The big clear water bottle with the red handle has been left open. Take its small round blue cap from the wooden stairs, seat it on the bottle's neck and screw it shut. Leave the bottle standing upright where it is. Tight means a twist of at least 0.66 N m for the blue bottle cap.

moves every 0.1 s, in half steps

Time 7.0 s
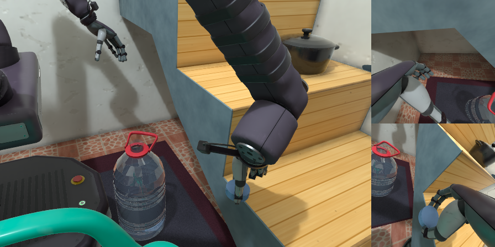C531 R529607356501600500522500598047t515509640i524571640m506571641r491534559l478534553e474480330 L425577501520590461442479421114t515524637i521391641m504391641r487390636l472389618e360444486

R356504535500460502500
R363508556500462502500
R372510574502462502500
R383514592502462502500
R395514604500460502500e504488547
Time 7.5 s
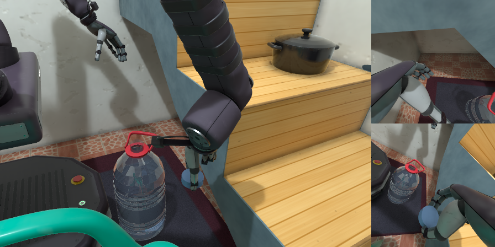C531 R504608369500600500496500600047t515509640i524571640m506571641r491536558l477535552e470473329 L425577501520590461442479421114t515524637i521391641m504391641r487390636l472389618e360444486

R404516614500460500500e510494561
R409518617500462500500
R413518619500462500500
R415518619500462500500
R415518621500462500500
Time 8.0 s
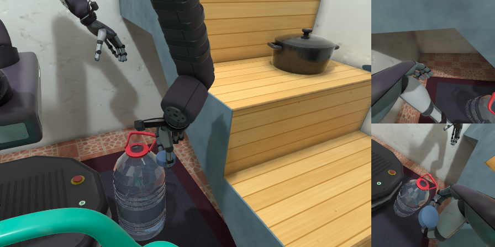C531 R486612391500600500470500595047t515509640i524571640m506571641r491536558l477535552e473473342 L425577501520590461442479421114t515524637i521391641m504391641r487390636l472389618e360444486

R415518621500462500500
R413518621500462500500
R415518619500462500500e500514608
R415518618500462500500e495514611
R418516614500464500500e489516612
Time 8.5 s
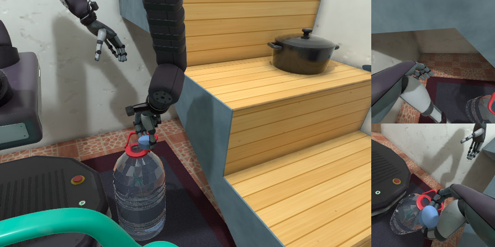C531 R469615415500600500447500585047t515509640i524571640m506571641r491536558l477535552e474476361 L425577501520590461442479421114t515524637i521391641m504391641r487390636l472389618e360444486

R428514601500468500500e488518597
R439512585502474500500e484512584
R460510554e489508555
R477506529e493504529
R492502511500496500500e496500510
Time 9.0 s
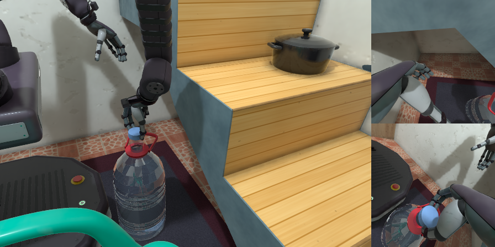C531 R460617428500600500436500577047t515509640i524571640m506571641r491536558l477535552e472479376 L425578501520590461442479421114t515524637i521391641m504391641r487390636l472389618e360444486

Re498500502
Le503498496
R500502498
hold
hold
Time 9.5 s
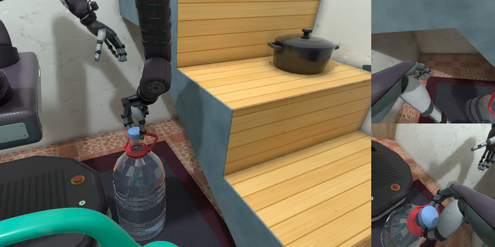C531 R460617428500600500435500576047t515509640i524571640m506571641r491536558l477535552e472479376 L425578501520590461442479421114t515524637i521391641m504391641r487390636l472389618e360444486

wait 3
R498502498
hold
hold
R498518500
R496536499
R496554499
R496562499
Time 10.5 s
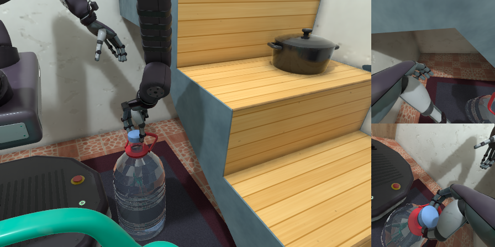C531 R459621428500600500435500576047t515509640i524571640m506571641r491536558l477535552e473483377 L425578501520590461442479421114t515524637i521391641m504391641r487390636l472389618e360444486

R498556500
R498544498
hold
R500514498
Rt503516498i498491498m501490496r500501500l500501500
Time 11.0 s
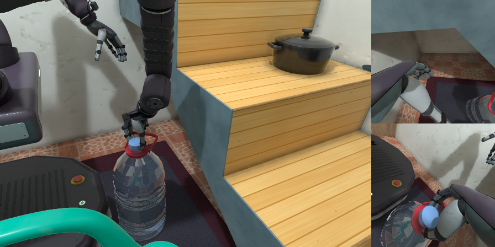C531 R459628429500600500435500576047t515510640i524571640m506571641r491536558l477535552e476490378 L425577501520590461442479421114t515524637i521391641m504391641r487390636l472389618e360444486

hold
hold
R501504496500518500500
R501504496500536500500
R501506496500562500500
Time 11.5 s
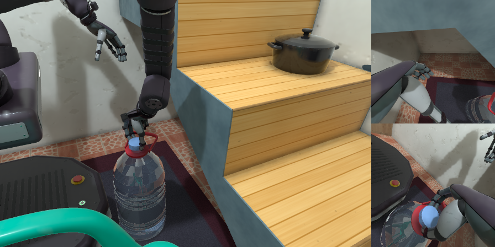C531 R459628429500600500440500580047t516509640i524571640m506571640r491537558l477536552e476490376 L425578501520590461442479421114t515524637i521391641m504391641r487390636l472389618e360444486

R501506496500582500500
R499506494500600500500
R499506492500612500500e540606326
R499506492500622500500
R501506492500630500500
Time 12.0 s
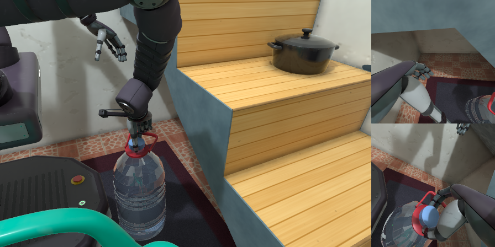C531 R459629429500600500499500600046t514510640i524571640m506571640r491537558l477536552e484503350 L425578501520590461442479421114t515524637i521391641m504391641r487390636l472389618e360444486

R501504492500636498500e497680386
R501504492500640498500e486680439
R500504490500642498500e480668486
R499504492502642498500e475656528
R497504491500640498500e468646555
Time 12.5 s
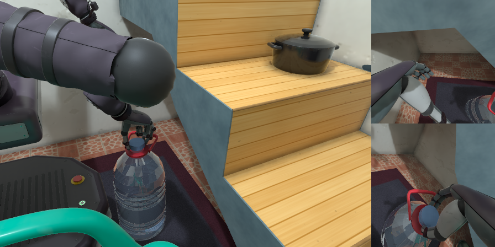C531 R460629428499600500579500562047t517510640i524572640m506571640r491537558l477536552e482536338 L425578501520590461442479421114t515524637i521391641m504391641r487390636l472389618e360444486

R495506491500640500500e467624578
R495506491498638500500e478574608
R493506493498638500500e489526628
R493506493496636499500e494494631
R493504495496632499500e494482619
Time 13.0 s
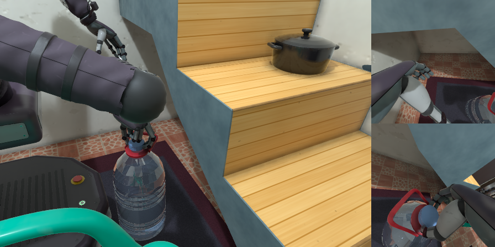C531 R460629428499600501597501474047t518510640i524571640m506571640r491537558l477536552e478550357 L425577501520590461442479421114t515524637i521391641m504391641r487390636l472389618e360444486

R493504495496620499500t498516498m500491498e494476598
R494504497498604500500e497468577
R496504497498574500500
R496504497498544500500e499482530
hold
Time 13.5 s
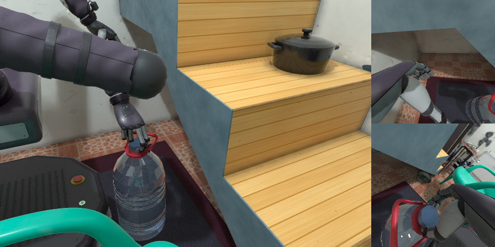C531 R459629427500600501562500422047t517509640i524571640m506571640r491537558l477536552e477545371 L425578501520590461442479421114t515524637i521391641m504391641r487390636l472389618e360444486

hold
hold
hold
Rt498513499i499492499m500492498
R498502498t499506499i499497499m500497499e503486507
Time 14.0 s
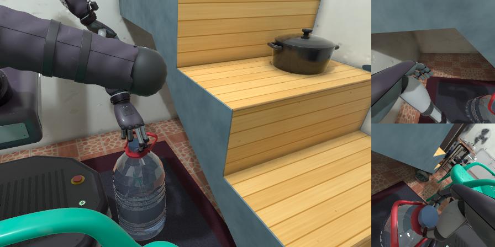C531 R459629427500600500560500420047t517509640i524571640m506570640r491537558l477536552e477545372 L425578501520590461442479421114t515524637i521391641m504391641r487390636l472389618e360444486

Rt500499500i500501500m500501500e503484507
R498502498500496500500t500498500i500503500m500503500
R498500498500478500500t500495500i500504500m500505500e509450518
R498498500500452500500t498488500i499512500m500513500r500498504l500498504e512408537
R500494502500422500500t498489499r501496508l501497506e514382539
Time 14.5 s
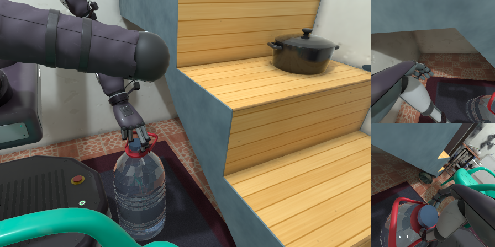C531 R459629428500600500570500429066t517500640i524581640m507581641r491535560l477535554e478538374 L425578501520590461442479421114t515524637i521391641m504391641r487390636l472389618e360444486

R502494502500400500500t498495500r501496508l501497507
R502494500500386500500t499501500r500499507l500499505
R500498498500378500500r500499505l500499504e511408486
R500498498500374500500l500499503
R498500498498370500500e510412463
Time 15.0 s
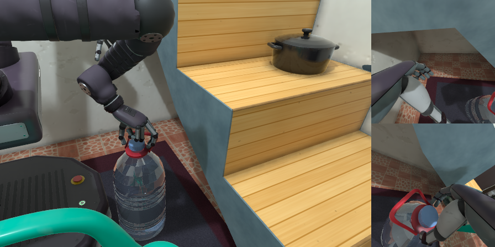C531 R459628428500600501600500499072t515498640i523585640m507585640r491532570l478532562e481518376 L425578501520590461442479421114t515524637i521391641m504391641r487390636l472389618e360444486

R498500498498370500500
R498500498500370500500
R498500498500372500500e500414453
R497500495500374500500t500504500i500496500m500497500
R499500496500384500500t500505500i500498500m500498500
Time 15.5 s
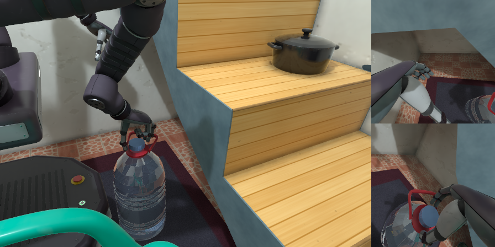C531 R459628428500600499565500576068t515500640i523583640m507584640r491532570l478532562e481501369 L425578501520590461442479421114t515524637i521391641m504391641r487390636l472389618e360444486

R499500496502400500500t500503500i500497500m500497500 L498502498500500500500
R501500496502432500500t500504500i500498500m500497499
Rt499499500i500500501m500499500
Rt500505500i500497500m500498500r500501499l500500499
Rt500499500i501500500m500501501r500500501l500500501
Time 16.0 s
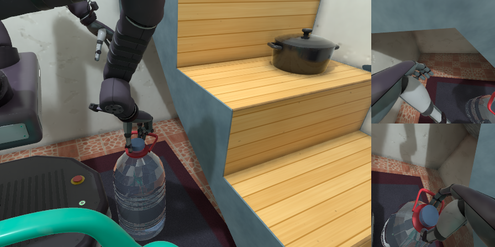C531 R459628428500600500532500595061t515505640i523581641m506581640r491532569l478532562e480494365 L425577501520590461443478421114t515524637i521391641m504391641r487390636l472389618e361444486

Rt500499500r500500501l500500501
R500502500500500500500i500501500m500501500l500500501
hold
Rt500505500i500495500m500495500
R498500502i500495500
R497500504i500495500m500495500
Rt500502500i500495500m500495500
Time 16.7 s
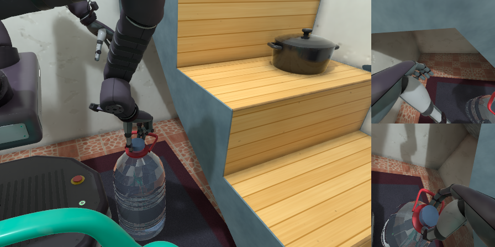C531 R459628428500600500532500595055t515507640i524577641m506577641r491532570l478532563e480494366 L425577501520590461443478421114t515524637i521391641m504391641r487390636l472389618e361444486

Ri500495500m500499500
Rt500502500i500495500m500501500
Rt500503500i500501500
Rt500503500
Rt500499500i500499500m500499500
Rt500508499i499493499m500494498r500500498l500500498
R498504500500502500500t501519497i499488497m500489497r500500496l500500497
R498504498500514500500t502527495i498485496m499486496l500500497
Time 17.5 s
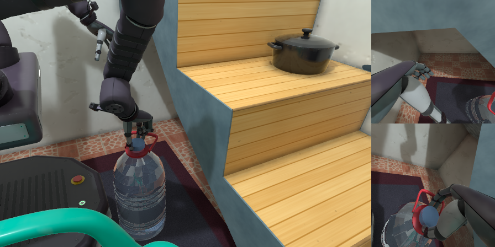C531 R459628428500600500532500595047t515512639i524573641m506575640r491532568l478532561e480494366 L425577501520590461443478421114t515524637i521391641m504391641r487390636l472389618e361444486

R498504498500532500500r500500496l500500497e504518501
R498510498500570500500t502526495i498485496m500487496r500501496l500501497
R498514498500608500500m500487496l500501497
R499518496500636500500r500501497l500501497e511598532
R497520495500650500500i498486497r500501497l500501497e503616545
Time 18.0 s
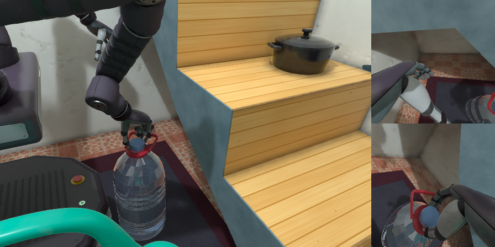C531 R459628429500600501572500569046t514512639i524571640m506574639r491533563l478533557e481503369 L425577501520590461442478421114t515524637i521391641m504391641r487390636l472389618e361444486

R497520495500654500500e498622546
R496518497498656500500r500501497l500501497e490622549
R500518502498656502500e484620544
R501518504498648502500r500501498l499501498e482612535
R500516502498610502500
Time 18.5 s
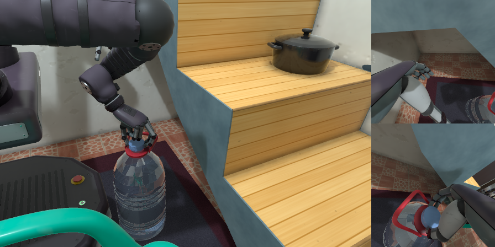C531 R460629430500600501597500474044t503513638i525570640m507575639r491535559l478534553e480524377 L425578501520590461443478421114t515524637i521391641m504391641r487390636l472389618e361444486

R498516498498566500500t512525496r499502499l499502499
R495516495498532502500 L499502496
hold
hold
hold
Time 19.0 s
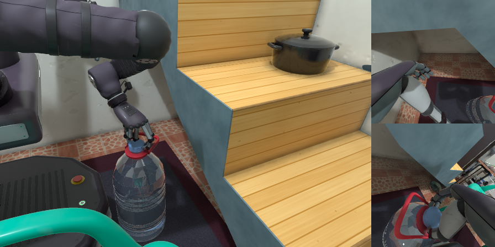C531 R460629430501600499586499449043t503514638i525568639m507576639r490536558l477536552e479529378 L425578501520590461442478421114t515524637i521391641m504391641r487390636l472389618e361444486

R494508501t510518498i498492498m499489498
R494502501t503506500i499497500m500496500
Rt500499500i500501500m500501500
R494502499502498502500t500497500i500503500m500503500
R495502495502480502500t500495500i500504500m500504500
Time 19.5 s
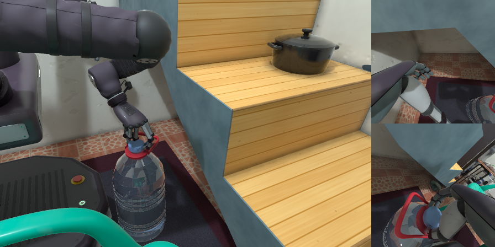C531 R460629430501600499586499448047t503513638i525571640m507579640r490536558l477536552e479529378 L425578501520590461443478421114t515524637i521391641m504391641r487390636l472389618e361444486

R496498489502458500500t505485500i500515500m500512500r500498505l501498504
R496496485502434500500t508487501i499516500m500513500r500498506l501498505e512452476
R499494484500420500500t509491501i498513500m500506500r501498506l500498505e515440470
R498496486500414500500t506498501i499502501m500496501r501499506l500499506e514438468
R499498492500420500500t504500501i499498501r501498506l500498505e509442473
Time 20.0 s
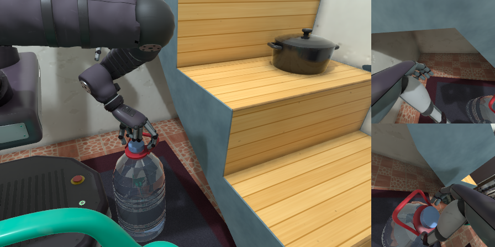C531 R459628428500600500599500486075t512499639i524588640m507589640r491534565l477533558e481521375 L425577501520590461442478421114t515524637i521391641m504391641r487390636l472389618e361444486

R499500496500442500500l501498504
R498500498i500498500r500499503l500499502
Ri500499500
Rl500500501
hold
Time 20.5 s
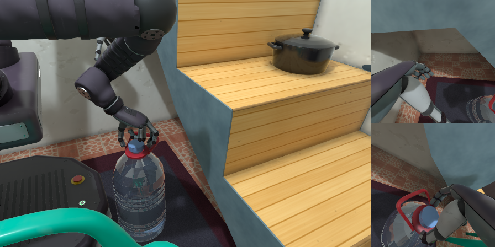C531 R459628427500600500599500511071t515499640i524585641m507586641r491532570l478532562e482516373 L425578501520590461442478421114t515524637i521391641m504391641r487390636l472389618e361444486

hold
Rt500504500i500495500m500495500
R498500498
Ri500495500m500495500
Rt500503500i500495500m500494500
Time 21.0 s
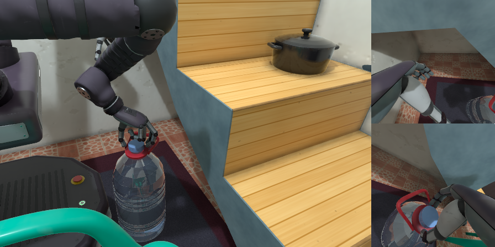C531 R459628427500600500599500511063t515503640i524580641m507581641r491532570l478532563e482516372 L425577501520590461442478421114t515524637i521391641m504391641r487390636l472389618e361444486

Ri500495500m500494500
Rt500503500i500495500m500494500
Rt500503500i500495500m500494500
Rt500503500i500495500m500499500
Rt500503500i500500499m500500499
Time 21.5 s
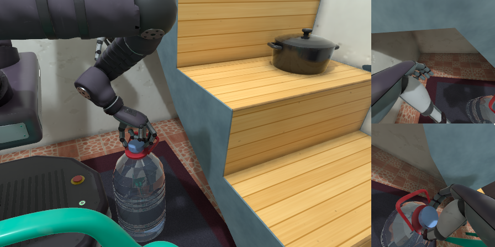C531 R459628427500600500599500511052t515507640i524574641m507574641r491532570l478532563e482516372 L425578501520590461443478421114t515524637i521391641m504391641r487390636l472389618e361444486

Rt500504500i500501500
Rt500504500
Rt500504500
R498506498t500504499i499497499m499496499r500500499
R496512497500504500500t501514498i499491498m499491498r500500497l500501497
R496516497500528500500t502524496i499486497m499486496r500500496l500500497
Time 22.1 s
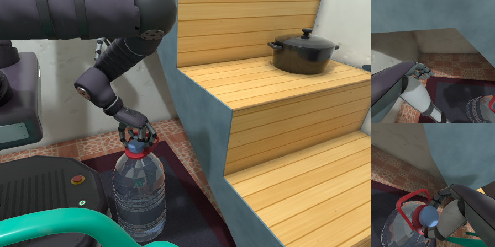C531 R459628427500600500599500510047t515512639i524574640m506574640r491532568l478532561e482516373 L425577501520590461442478421114t515524637i521391641m504391641r487390636l472389618e361444486

R496518499500558500500t502526495i499486497m500486496r500500496l500500497e493552519
R499518504500594500500t502526495i498486497m500485496r500500496l500501497e490576523
R501518506500616502500t505526495r500501496l500501497e486590522
R501516504500598502500t511525496l500501497e487576516
Rt518525496i498490498m498483495r500501497l500501497
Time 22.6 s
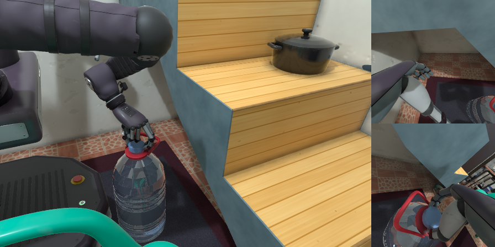C531 R460629428501600500590499456043t501514638i524569639m508576640r491533562l478533556e480527376 L425578501520590461443478421114t515524637i521391641m504391641r487390636l472389618e361444486

R494514497500530502500t514524496m498484496r500501497l500501497
hold
Rt515525496r500501497l499501498
hold
Rt512518499i498494499m498488498l500501499
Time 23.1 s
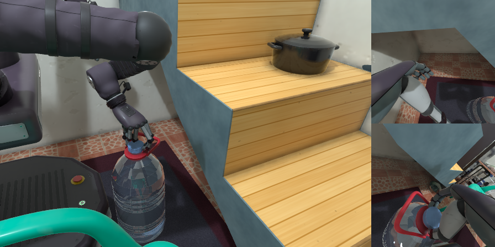C531 R460629428502600499586498450043t500514638i525568639m509576640r491535558l477535553e479530377 L425578501520590461442478421114t515524637i521391641m504391641r487390636l472389618e361444486

R496508499t504506500i499498500m499496500r500500501l501500500
R496504499t500499500i500501500m500501500l501499501
Rt501497500i500503500m500503500
R496498499t501495500i500505500m500504500
R496480499t508484501i500519501m499516500r500498505l500499504
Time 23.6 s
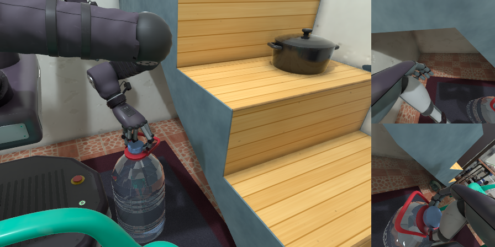C531 R459629428501600500586499448053t500510638i525573639m509581640r491535559l478534554e479530377 L425578501520590461443478421114t515524637i521391641m504391641r487390636l472389618e361444486

R498456498t511480501i500525500m498521500r500498507l500498506
R497426495t511485501i499519500m498515500r500499507l500498506e506430499
R493404491t508494501i499505500m499500500r500499506l500499505e507408497
R484394485e502386502
R480398476t503500500m500494500e499390496
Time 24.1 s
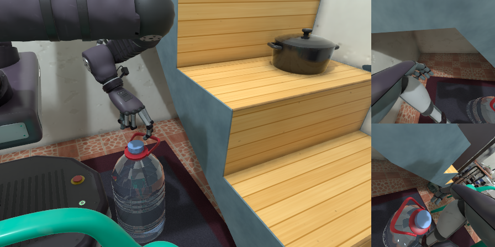C531 R458613427500600500585500448086t514492640i524593640m507593640r491532569l478532562e481518376 L425578501520590461443478421114t515524637i521391641m504391641r487390636l472389618e360444486

R476412474i500499500r500500501e497408491
R480430474t501500500e496424489
R485456481e495448495
hold
hold
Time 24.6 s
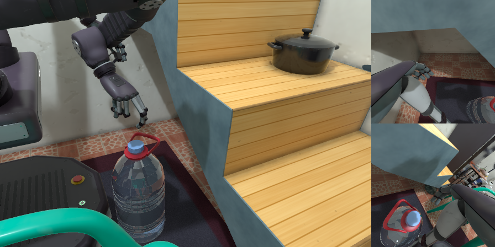C531 R455602423500600500585500448085t515492640i524592640m507592640r491532570l478532562e480503375 L425578501520590461442478421114t515524637i521391641m504391641r487390636l472389618e360444486

hold
hold
hold
hold
hold
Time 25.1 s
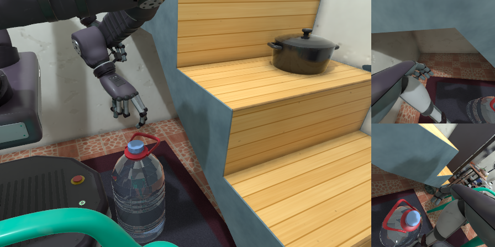C531 R455602423500600500585500448085t515492640i524592640m507592640r491532570l478532562e480503375 L425578501520590461443478421114t515524637i521391641m504391641r487390636l472389618e360444486

hold
hold
hold
hold
hold
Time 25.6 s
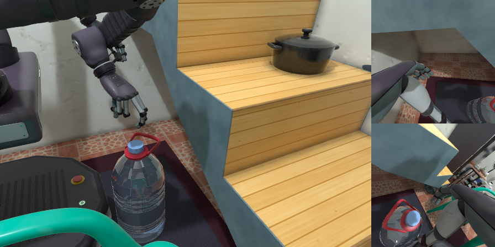C531 R455602423500600500585500448085t515492640i524592640m507592640r491532570l478532562e480503375 L425578501520590461443478421114t515524637i521391641m504391641r487390636l472389618e360444486

done
